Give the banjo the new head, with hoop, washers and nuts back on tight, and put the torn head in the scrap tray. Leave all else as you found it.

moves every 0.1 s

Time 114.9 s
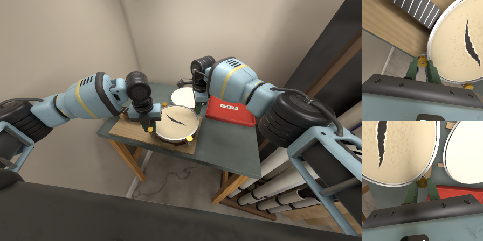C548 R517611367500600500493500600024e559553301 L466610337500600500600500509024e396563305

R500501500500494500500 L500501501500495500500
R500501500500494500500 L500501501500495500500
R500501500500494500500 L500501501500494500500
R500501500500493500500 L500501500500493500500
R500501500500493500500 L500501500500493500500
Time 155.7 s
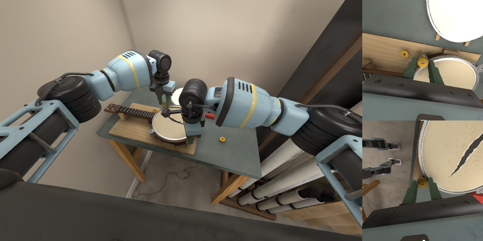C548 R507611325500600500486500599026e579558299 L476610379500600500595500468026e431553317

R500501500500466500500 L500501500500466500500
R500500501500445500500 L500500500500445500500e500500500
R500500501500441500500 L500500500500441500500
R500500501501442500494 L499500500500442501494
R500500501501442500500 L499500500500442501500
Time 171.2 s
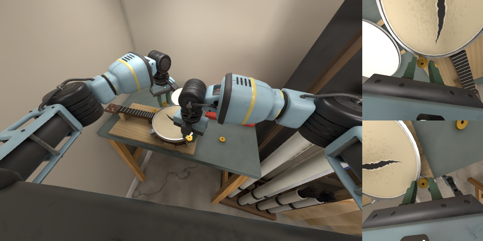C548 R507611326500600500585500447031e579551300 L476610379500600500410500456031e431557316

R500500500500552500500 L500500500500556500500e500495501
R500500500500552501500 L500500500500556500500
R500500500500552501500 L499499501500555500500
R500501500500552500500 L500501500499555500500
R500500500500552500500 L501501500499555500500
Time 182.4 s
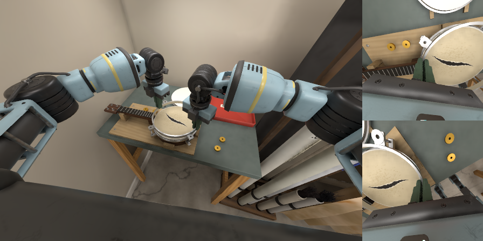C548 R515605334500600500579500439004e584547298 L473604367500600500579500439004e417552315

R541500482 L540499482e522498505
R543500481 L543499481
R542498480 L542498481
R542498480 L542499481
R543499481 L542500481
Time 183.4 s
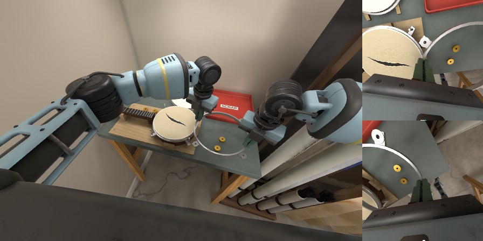C548 R562605315500600501579500439004e626546271 L519604348500600500580500439004e450551316

R530517487 L529517487
R517532492 L517533492
R507537497 L506538498
R502535500 L501535500
R500528500 L499528500
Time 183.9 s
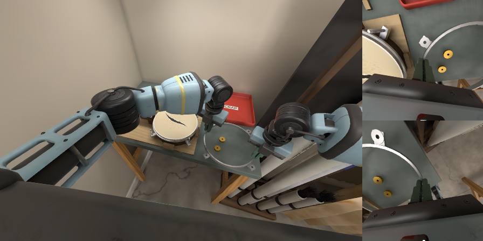C548 R571620311500600500580500439004e631553263 L529619344500600500580500439004e458560313

R500519499 L499520500
R500512499 L499512500
R500508500 L499508500
R500504500 L499504501
R500503500500501500517 L499503501500500500517
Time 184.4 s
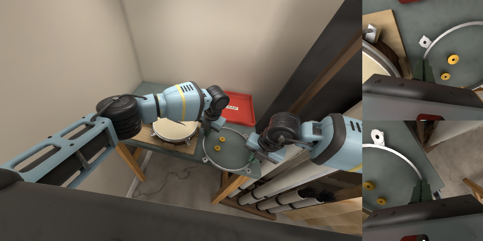C548 R571627311500600500579500439004e630556264 L528626344500600500580500439004e459563312

hold
R500501500500500500500 L500501500
hold
hold
hold
R500490500e501492501 L500491499
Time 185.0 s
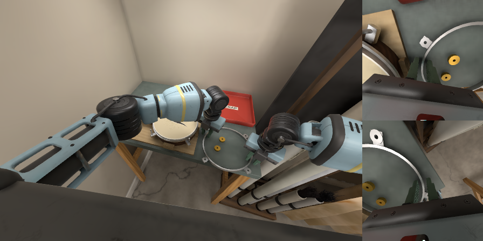C548 R571628311500600500579500439021e630556264 L528627344500600500580500440021e459564312

R500481500500501500500 L500481500500496500500e497487504
R500478500500505500500 L500477501500476500500
R499478500500510500500 L500477500500456500500
R500475500499513500500 L500475500500446501500
R499471501499513500540 L498470501501444501540e497486503
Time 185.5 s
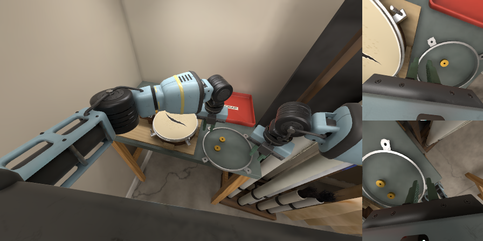C548 R571617311500600500573500431021e631551263 L528616344500600500598500480021e458558314

R494472504500513500540 L491472502501443501540e490486504
R487476508500513500540 L482477505500443500540e483491505
R479485513500513500540 L475487507500444500540e477498505
R474495517500513500540 L470496508500444500540e474502506
R473500518500513500540 L468501509500443500540e471505504
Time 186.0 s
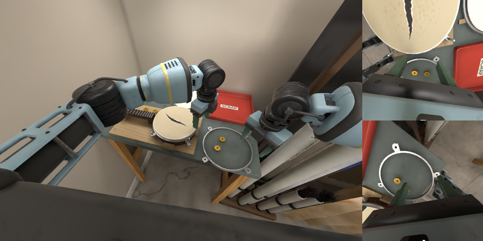C548 R562606316500600500551500414081e626547271 L518605346500600500557500582081e448555316

R474499518500513500529 L468500509500443500529e471505503
R474499518500512500500 L468499508500444500500e472505501
R473501518500512500500 L468501508499444501500e473506500
R473500518500513501500 L468500509500444501500e474504499
R473501518500513501500 L468501508500444501500e474505498
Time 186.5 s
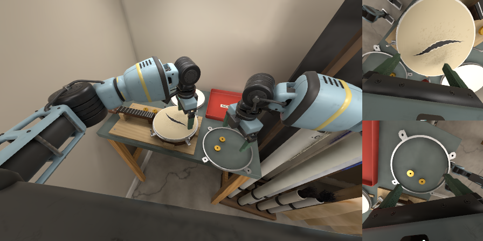C548 R548606325500600499529499404110e613548284 L500605351500600500455500589110e432558316

R473499518501513500500 L468499508500444500500e474504497
R473500517500513500500 L468501508500444500500e474505497
R473500518500512500500 L468500509500444500500e476504496
R474500518501512500500 L468500509500444500500e477504495
R474499518501513500500 L468499509500443501500e478503494
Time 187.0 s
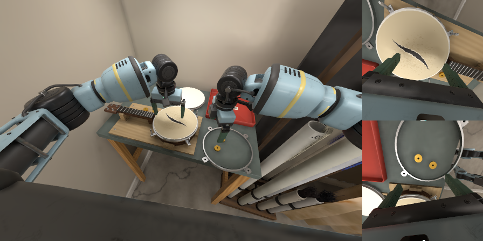C548 R534606334500600499507499400110e598548293 L484604355501600500401501515110e418560314

R474501517500513500500 L468502508500444501500e479505494
R473500518500512500500 L469500509500444500500e479504494
R475502517500513500500 L470502508500444500500
R481507513501513500500 L477507506500444501500
R488512508501512501500 L486511504500448501500
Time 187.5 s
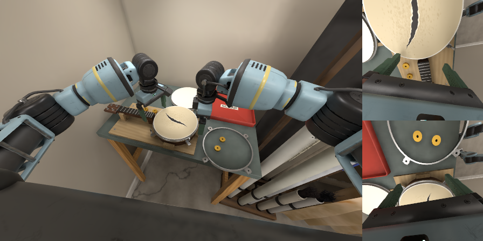C548 R520606343500600499482499402110e582549299 L467605359500600500439500421110e408563311

R495517503500507501500 L494517501500467500500
R500519501500502500500 L499519500
R500516500 L500517500
R500512500 L500512500
R500508500 L500507500
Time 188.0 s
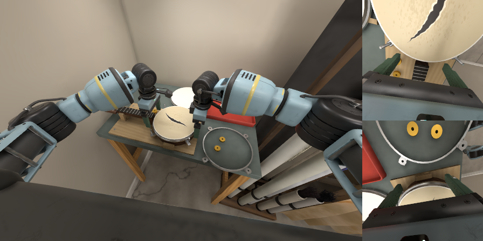C548 R518615345500600500474500404110e580553299 L465614360500600500474500403110e407568309

R500504500500500500460 L501504500500500500460
R500501500500500500460 L501502500500500500460e499497500
R500501500500500500460 L500501500500500500460
R500500500500500500460 L499499500500500500465
hold
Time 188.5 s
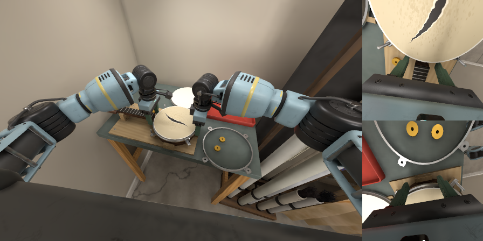C548 R519617345501600499474499404064e580554299 L464616360500600500475500403058e407567309

hold
R497499501501500501500
R497499501
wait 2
R497495501 L505496498
R496491502 L505492498
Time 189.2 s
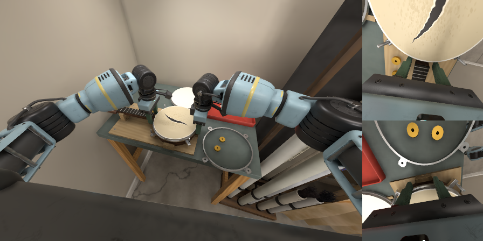C548 R519616344501600499474499403053e580554299 L464615360499600500475500403052e407567309

R496485502 L505486498
R497482503 L505483499
R499481509501501501500 L508481507
R501482515501502501500 L511483514500503499500
R500488512 L509490511
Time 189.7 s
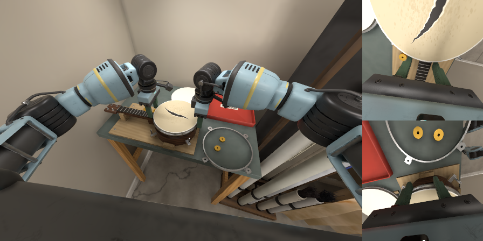C548 R520608348502600500473500404053e579549300 L465607364499600501475500403052e410563311

hold
L505499498
hold
L505499498
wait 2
B500501499
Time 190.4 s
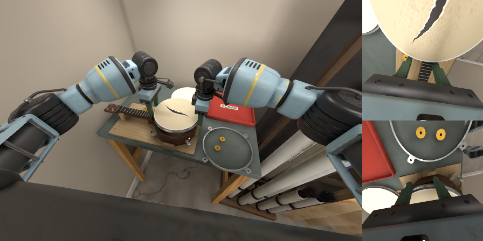C548 R520607349502600500473500404053e579549300 L465606365499600501475500403052e411563312

B501502497
B502503494
B503504492
B503506491
B503507490
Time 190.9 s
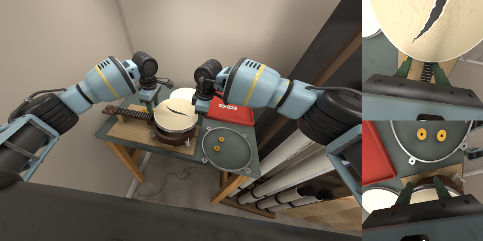C548 R520607349501600500473500404053e579549300 L465606365499600501475500403052e411563312

B504507489
B504508487
B505508486
B505509486
B505509486
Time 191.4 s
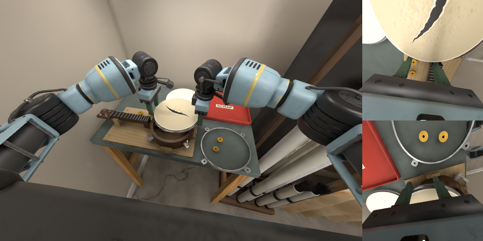C548 R520607349501600500473500404053e579549300 L465606365499600501475501403052e411563312

B505509485
B505509485
B504509486
B504508487
B504507488
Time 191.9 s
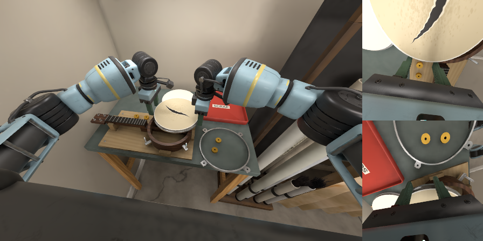C548 R520607349502600500473500404053e579549300 L465606365499600501475501403052e411563312

B504507489
B503506490
B503505492
B502504494
B501503496
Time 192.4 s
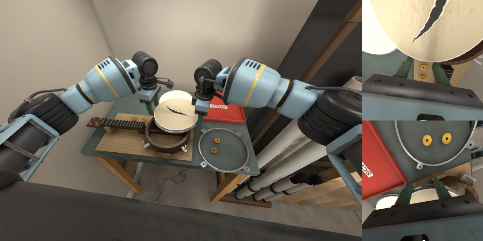C548 R520607349502600500473500404053e579549300 L465606365499600501475501403052e411563312

B501501497
hold
B500501498
B501503497
B502504495
